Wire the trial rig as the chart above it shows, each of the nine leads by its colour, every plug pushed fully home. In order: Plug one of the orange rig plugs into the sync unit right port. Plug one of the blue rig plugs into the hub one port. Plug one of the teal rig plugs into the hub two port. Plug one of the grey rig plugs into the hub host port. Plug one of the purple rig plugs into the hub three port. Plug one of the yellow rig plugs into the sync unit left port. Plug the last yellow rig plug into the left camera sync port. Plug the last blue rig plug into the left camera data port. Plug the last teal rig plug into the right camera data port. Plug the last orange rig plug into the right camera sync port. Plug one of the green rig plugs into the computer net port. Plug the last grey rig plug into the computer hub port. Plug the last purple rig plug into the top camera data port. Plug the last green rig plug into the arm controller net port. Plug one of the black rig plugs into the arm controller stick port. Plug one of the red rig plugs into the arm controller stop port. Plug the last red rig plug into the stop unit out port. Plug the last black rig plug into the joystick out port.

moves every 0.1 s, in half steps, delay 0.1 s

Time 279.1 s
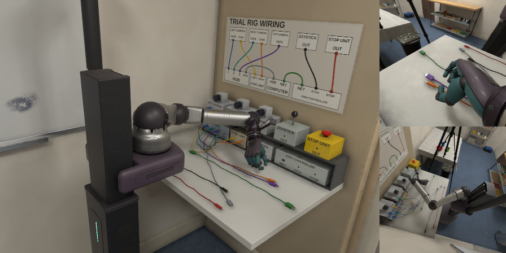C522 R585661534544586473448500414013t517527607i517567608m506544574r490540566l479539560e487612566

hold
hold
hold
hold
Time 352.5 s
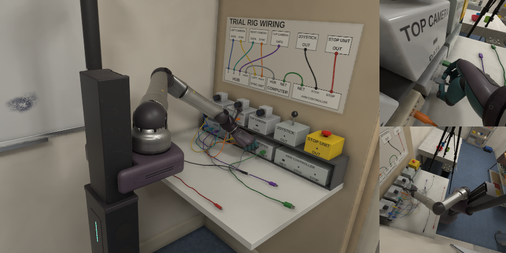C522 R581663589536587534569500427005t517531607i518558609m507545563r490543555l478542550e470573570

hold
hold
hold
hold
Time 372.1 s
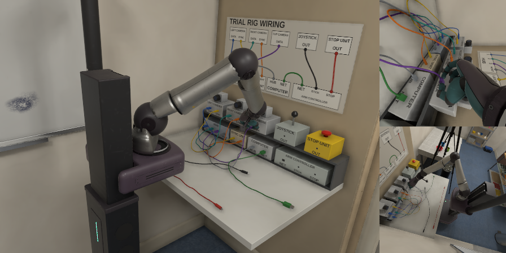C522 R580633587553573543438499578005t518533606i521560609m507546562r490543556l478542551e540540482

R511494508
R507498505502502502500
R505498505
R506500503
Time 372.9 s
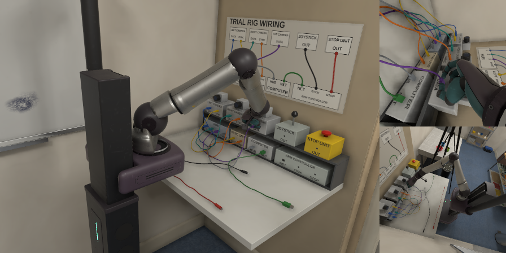C522 R582633590551574543439496579005t518533606i521560608m507546562r490543556l478542551e541540485

R506500501t502516492i500484489
Rt502518490i501482488
Rt503521488i502480486
Rt503523486i503478484
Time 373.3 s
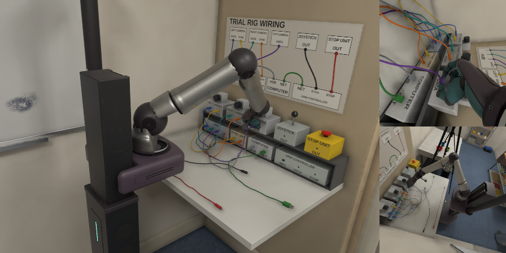C522 R582633590551574544439495579005t518533606i520560608m507546562r490543556l478542551e541540486

Rt503524485i504477483
hold
hold
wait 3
R508498502500508500500
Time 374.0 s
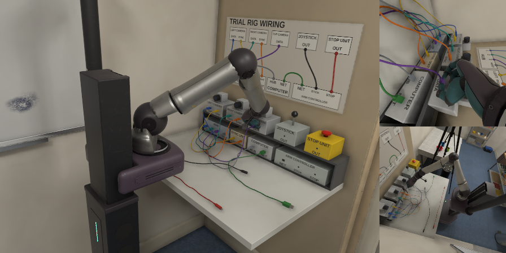C522 R582633590550575544438496579005t519533607i519560608m507546562r490543556l478542551e541540486

R507498504500514500500
R509498504500516500500
R512498502500508500500
R516498499500490498500
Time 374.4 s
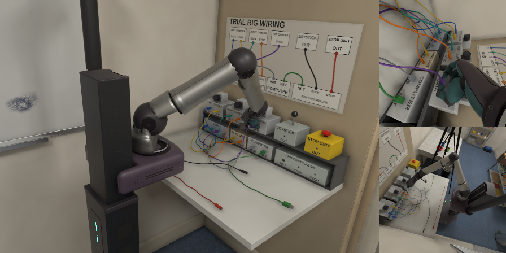C522 R582633590553575541443496582005t519532607i519560608m507546562r490543556l478542551e541540486

R521498498500476498500
R521500498500476498500
R520500500500486500500
R520502502500502500500
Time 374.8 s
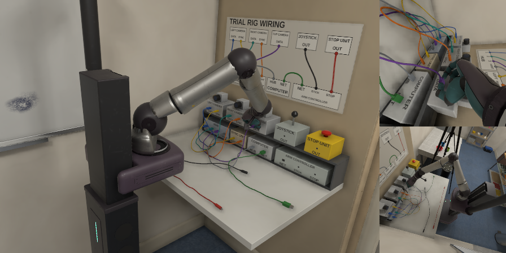C522 R582633590548574546434496575005t520533606i519560608m507546562r490543556l478542551e541540487

R519502506500512500500e504506499
R517502505500514500500
hold
hold
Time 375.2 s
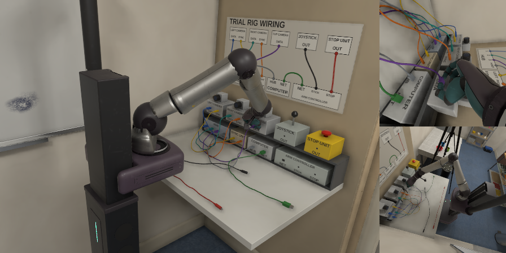C522 R583633591549575544437495578005t522533606i518560608m507546562r490543556l478542551e541541487

hold
hold
R515500499500504498500
R514498503500510498500
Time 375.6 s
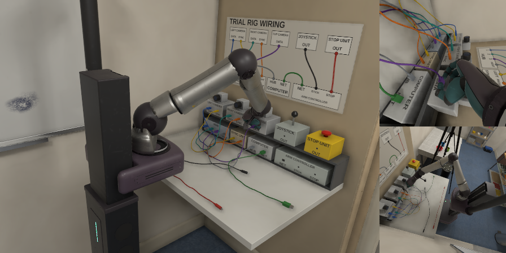C522 R583633591550575544438495578005t522533606i518560608m507546562r490543556l478542551e541541487

R513498505500516498500
R513498505500516500500t499524485i505478484
R516500503500508500500
R520500502500492500500
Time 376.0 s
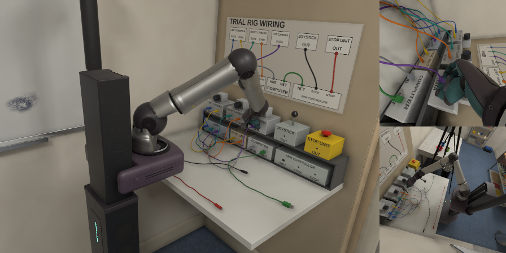C522 R583633591553575541443496582005t522533606i518560608m507546562r490543556l478542551e541541487

R525498499500476498500
R525500499500476498500
R524500501
R522500504500502500500
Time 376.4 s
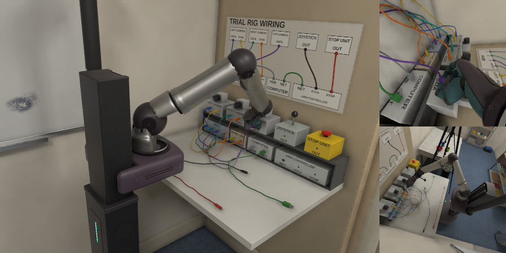C522 R583633591548575546434496575005t522533606i518561608m507546562r490543556l478542551e541541488

R519500506500514500500
hold
hold
hold
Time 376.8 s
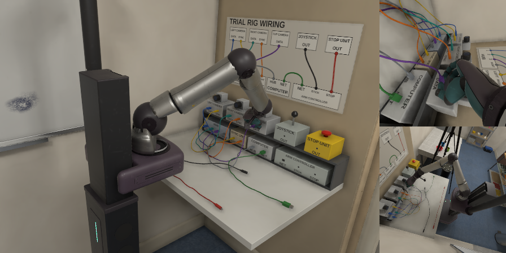C522 R584633591550575544437496578005t522533606i518561608m507546562r490543556l478542551e541541489

R516500501500504500500
hold
hold
R517500505500510500500
R517500507500516500500
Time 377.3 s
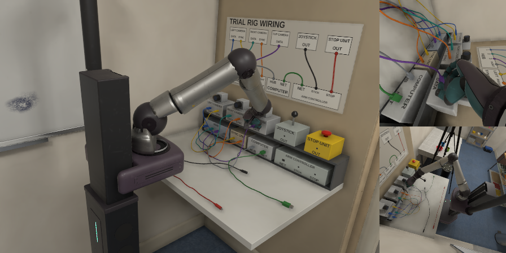C522 R584633591550574544438496578005t522533606i518561608m507546562r490543556l478542551e541541488

R517500507500516500500
R519500508500510500500
R522500504500492502500
R524500501500478502500e507512516
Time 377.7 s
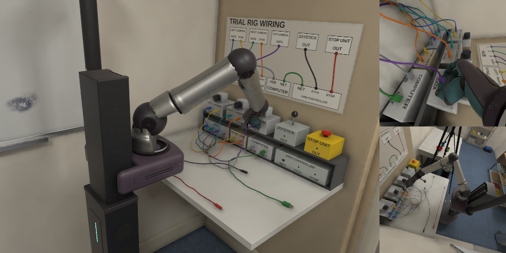C522 R584633592553574541443496582005t522533606i518560608m507546562r490543556l478542550e541541488

R525500499500476502500
R524500501
R522500504500502500500
R519500506500514500500
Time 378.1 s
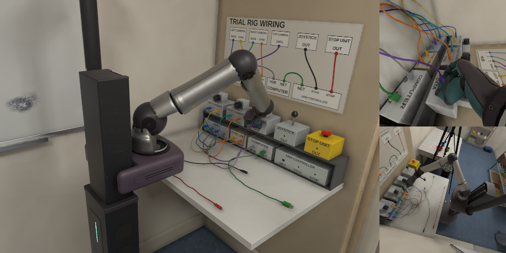C522 R584633591548574547433495574005t522534605i518561608m507546562r490543556l478542550e542542489

hold
hold
hold
hold
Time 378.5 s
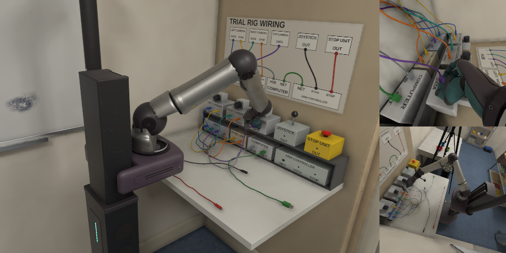C522 R584633592550574545437495578005t522533606i518561608m507546562r490543556l478542550e542542488

R520500504498504502500
hold
hold
hold
R519500506500510502500
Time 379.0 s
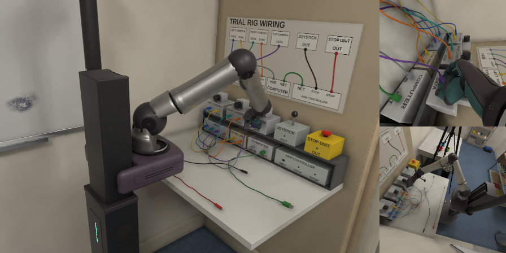C522 R584633592550574544438496578005t522533606i518561608m507546562r490543556l479542550e541541488

R519500506500516502500
R519500506500516502500
R520500504500510502500
R524500501500492502500
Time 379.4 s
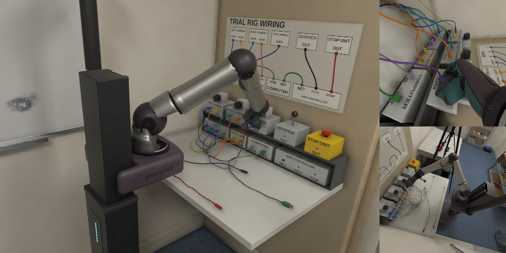C522 R584633592553574542442496581005t521533606i518560608m507546562r490543556l479542550e541541488

R525500499500478502500
R525500497498478502500
R525500499
R522500502498502500500
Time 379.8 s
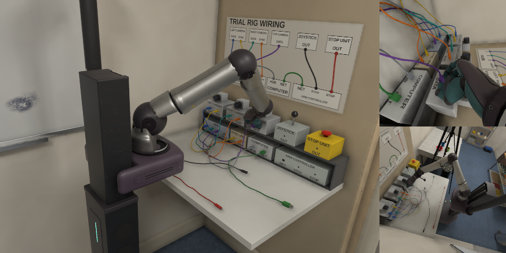C522 R584633591548574547434495575004t522534606i518561608m507546562r490543556l478542550e542542489

R520500504500514500500
R520500504500516500500
hold
hold
